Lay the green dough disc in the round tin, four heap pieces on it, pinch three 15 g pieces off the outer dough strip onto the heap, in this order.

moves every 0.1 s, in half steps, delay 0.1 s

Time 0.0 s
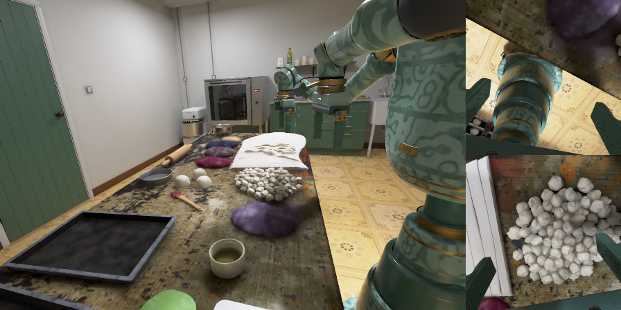C519 R555557487501600499503499400110e618532505 L560546392500600501497499600110e560484319

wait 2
R498498499502496501500
R493496500507492504500
R486494500511486505500
R481492500515480507500
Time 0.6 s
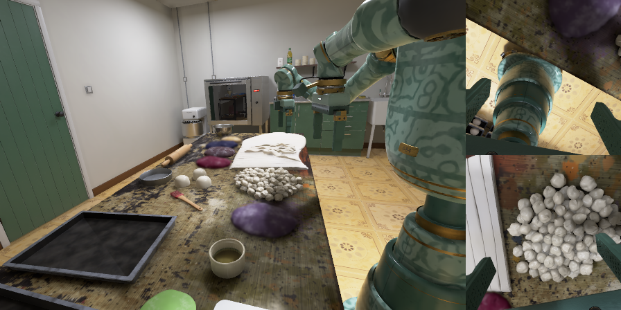C519 R553556487498600504509504401110e617531505 L560546392500600500497500600110e560484319

R477488500521476508500e484500495
R472484499524472510500e478500493
R466478498529466511500e477496495
R463472495535460512500e473492495
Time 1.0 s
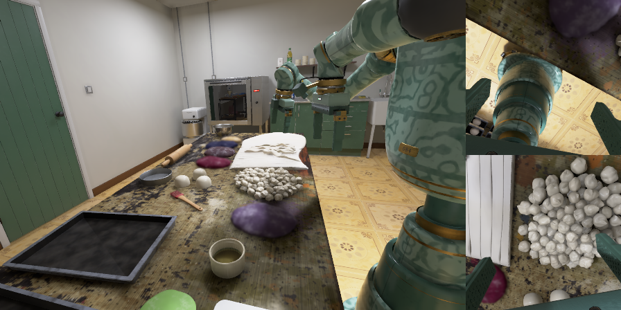C519 R547553486488597520530523407110e612530504 L560546392500600500497500600110e560484319

R457462494541456514500e471492494
R454452490545454514500e468490494
R452440486550452515500e467486493
R451428481556450516500e464484494
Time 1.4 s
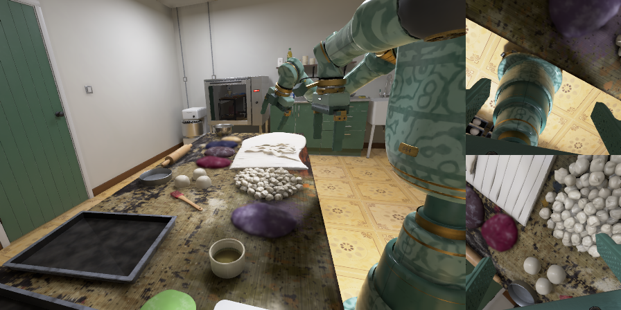C519 R537543484467584544554555436110e605527503 L560546392500600500497500600110e560484319

R452414475563450516500e462482493
R457404471568452516500e462480493
R465396469571460519500e464476494
R474394474571472523500 L503498499
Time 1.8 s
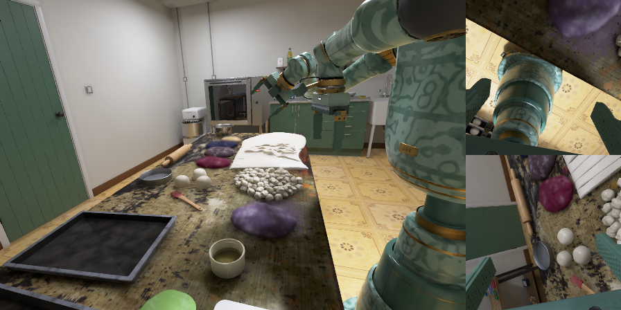C519 R526520478436544563556583499110e596522501 L560546392500600500497500600110e560484319

R482394484564488530500e473472497
R490402501555504540500e478472501
R498412518546516548500e486472508 L500500500
R504420531538522559500e491472511
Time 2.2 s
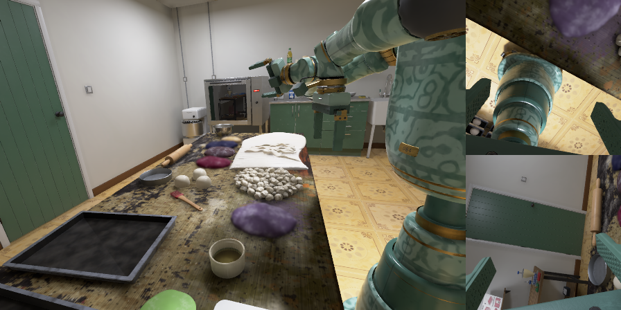C519 R524501478432501573534589530110e591516502 L561546392500600500497500600110e560484319

R511426540532524572500e497474512
R518434542533520582500e503476514
R527442536538510586500e507476516
R536446522547498586500e510478518
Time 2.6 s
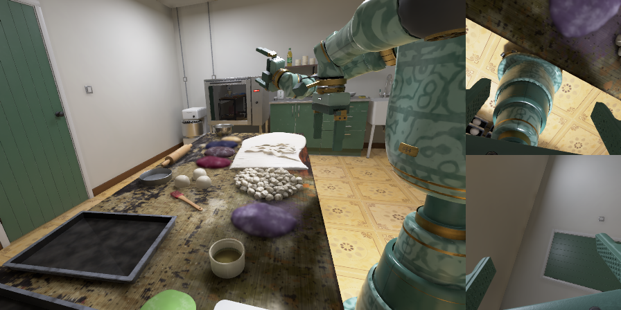C519 R528485487463441572478581555110e592510505 L560546392500600500497500600110e560484319

R540452504557486583500e511480516
R546462484567478573500e511480516
R552472462577474562500e513478517
R559482440583476552500e511476516
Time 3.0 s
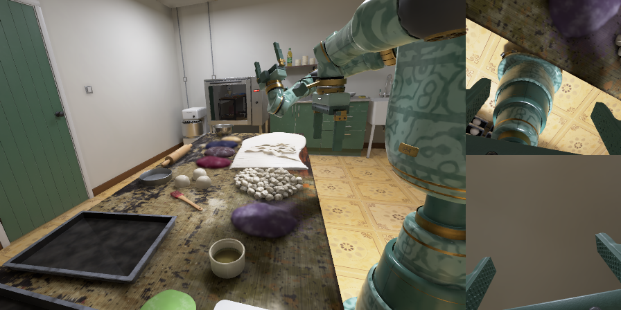C519 R537478483493406533440530574110e594506509 L560546392500600500497500600110e560484319

R566492421584486546500e512476515
R576506409582500547500e509474513
R589520400577516558500e509472513
R598536401566528572500e507472511
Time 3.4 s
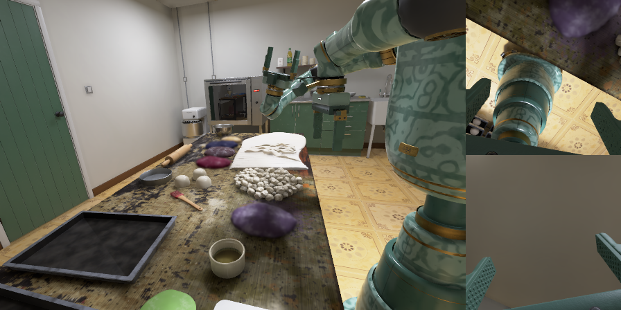C519 R554479465529408473440460570110e596500512 L560546392500600500497500600110e560484319

R600554409552532587500e504470509
R597572424537532603500e504468509
R587590444522524615500e506472509
R569602465512514621500e503470507
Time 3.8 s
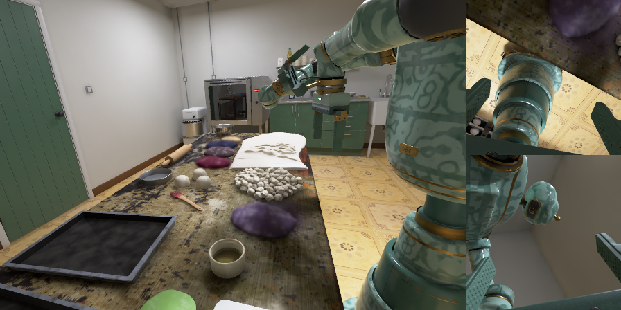C519 R576498448572468439513419558110e598494514 L560546392500600500497500600110e560484319

R546606487502502621500e507474507
R524608503498488619500e506476506
R500604519499478615500e506474506
R479594534497470609500e506474506
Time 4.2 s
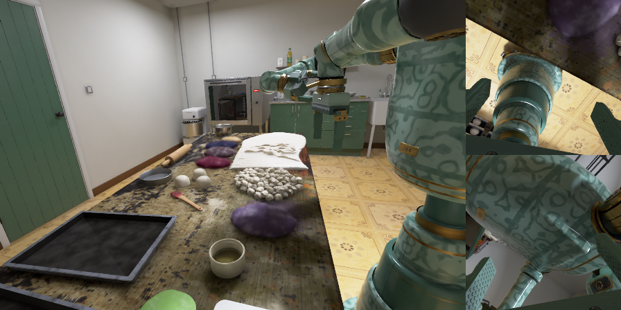C519 R580519449578527444562452562110e599488515 L561546392500600500497500600110e560484319

R463580543500462602500
R451566547504456592500
R440552550506454584500
R436536549508454574500
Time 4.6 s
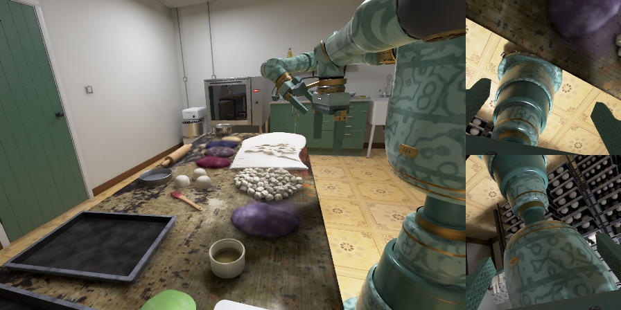C519 R570534459555576465557497582110e601484517 L561545392500600500497500600110e560484319

R437524548512454564500
R436512545513456558500
R441502541512460548500
R447496535514464542500
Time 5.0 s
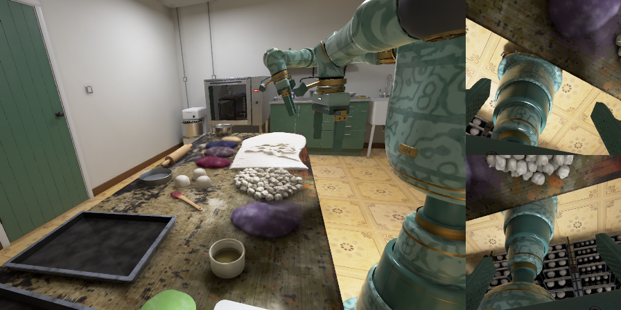C519 R555538469524596486524508597110e603482517 L560546392500600500497500600110e560484319

R454492528514468535500
R462490523514474527500
R469490519511480521500
R478492512507484516500
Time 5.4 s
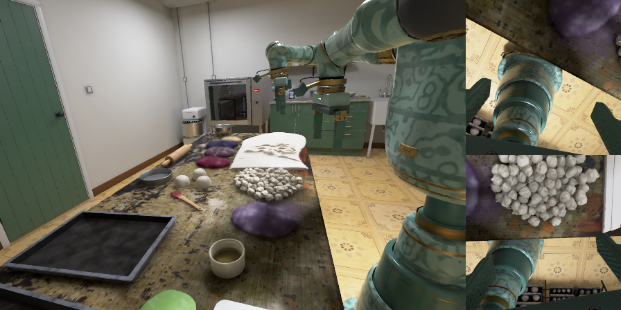C519 R546536475505600498502502600110e603481518 L560546392500600500497500600110e560484319

R487494509505490510500
R495496504
hold
hold
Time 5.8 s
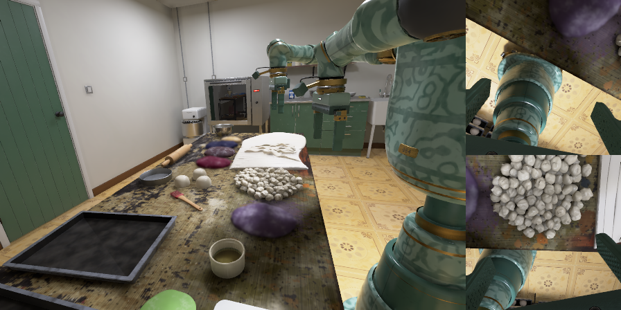C519 R544535476500600500498500600110e604480518 L560546392500600500497500600110e560484319

hold
hold
hold
R503498499
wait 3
B501500496
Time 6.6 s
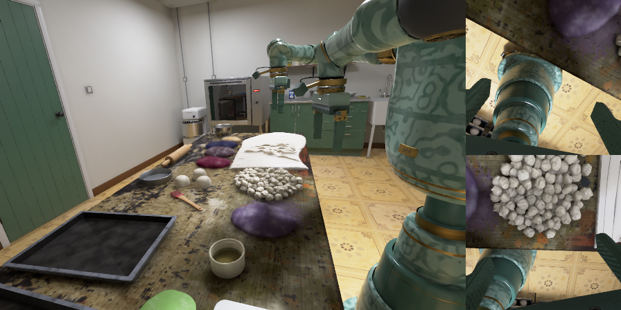C519 R545535476500600500498500600110e604480518 L560546392500600500497500600110e560484319

B503498484
B506496468
B509495455
B511494444
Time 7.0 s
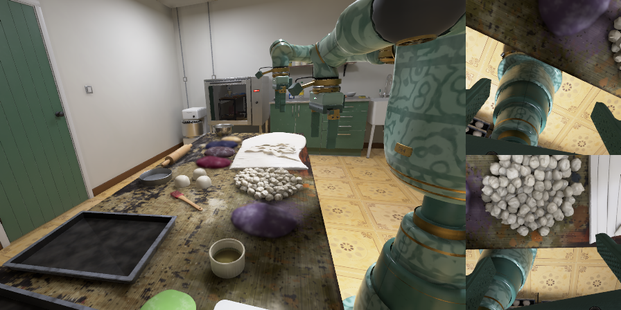C519 R551535486500600500507500600110e613480523 L559546401500600501506499600110e552484328

B513492435
B513492432
B513492431
B513492434
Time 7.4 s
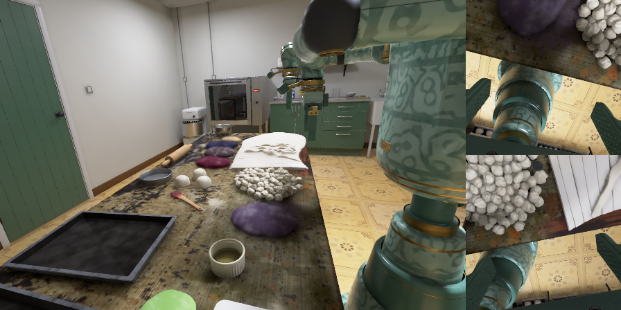C519 R567535507500600500527500596110e636480530 L558546422500600500526500597110e537484352

B511493442
B509495453
B507496467
B504498483
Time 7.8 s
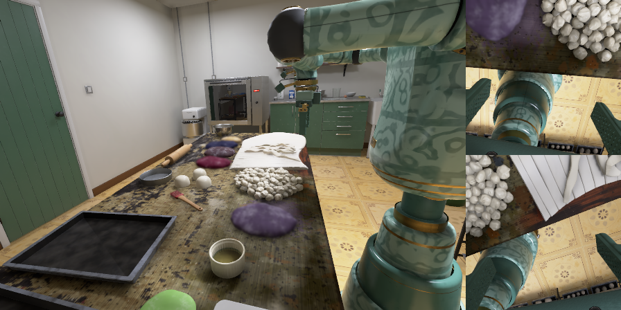C519 R581535520500600500540500591110e653480533 L560546437500600500540500592110e529484371

R499498497
hold
hold
hold
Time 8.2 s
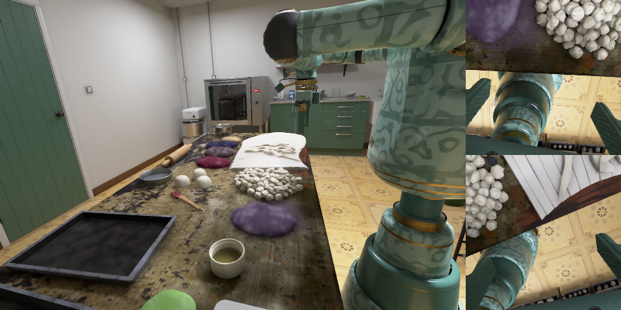C519 R582535520500600500541500591110e654480533 L560546438500600500541500591110e529484372

R502500501500500500460 L496500495500498500495
R500500500500500500460 L473502464502492501500
R499498497500500500460 L447502431503484499492
R500498496500500500470 L434502416503482499500
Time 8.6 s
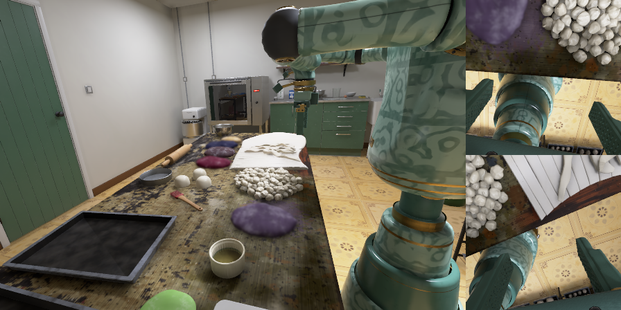C519 R582535520500600500541500591052e654480533 L552546428500600502533498594100e526484363

R499498497 L434504416504482500496e483508392
L435504419503480502500e492512393
L434504416502480501495
L436504417503482499500
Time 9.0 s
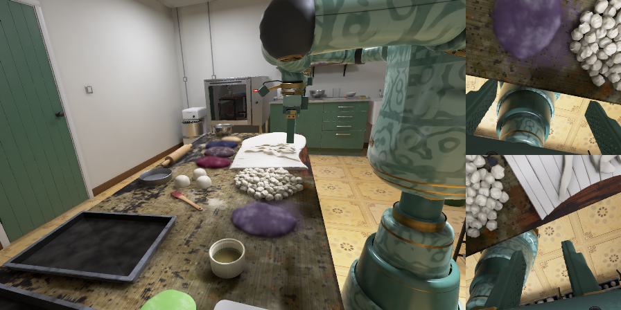C519 R582535520500600500541500591040e654480533 L539547412499600505521495598091e524486339

L436504417503480499496
L434504416502480501500
L434504416502480501495
L435504419502480501500
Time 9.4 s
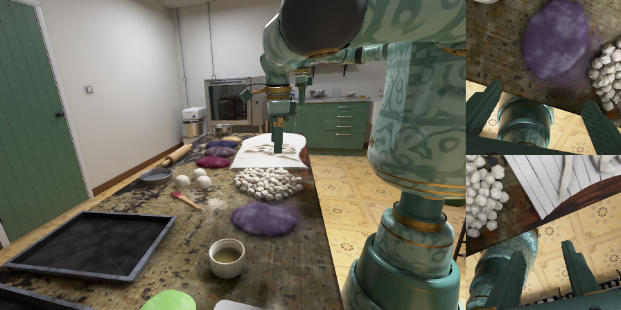C519 R582535520500600500541500591040e654480533 L523548392498600508504492600082e528487317

L434504416502480501495
L434504416502482501500
L436502417503482499496
L435502419503480499500
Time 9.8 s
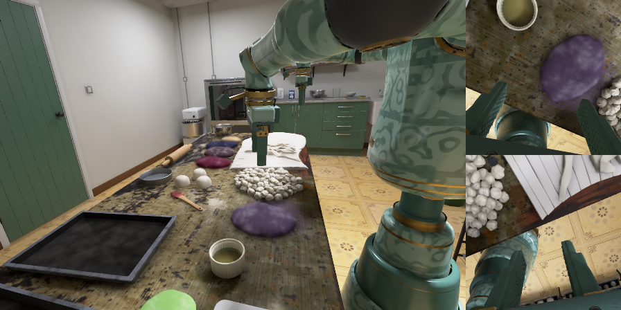C519 R582535520500600500541500591040e654480533 L510549376498599510491490599073e536487302

L435504419502480501495
L436504417502480501500
L434504416502480501496
L433504418503480502500
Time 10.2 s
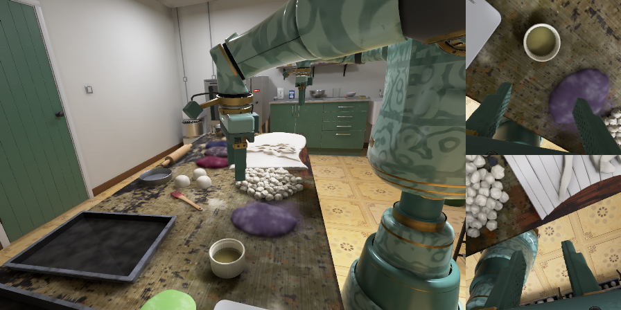C519 R582535520500600500541500591040e654480533 L496549358496599512476488596064e542487294

L435504419503482502495
L435502419502482501500
L436502417502480501495
L435504419503480502500
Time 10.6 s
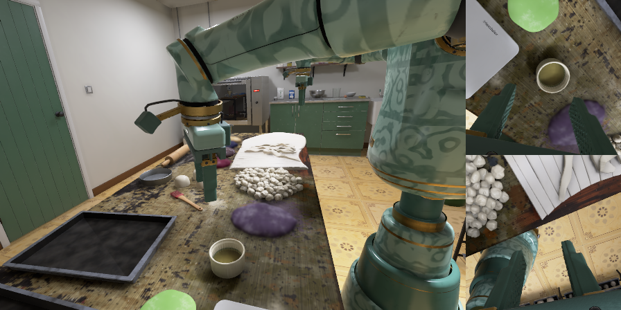C519 R582535520500600500541500591040e654480533 L481550340494599514463485592054e544488291

L435504419503480502496
L435504419502480501500
L440504427502482501500
L462502455502490501500
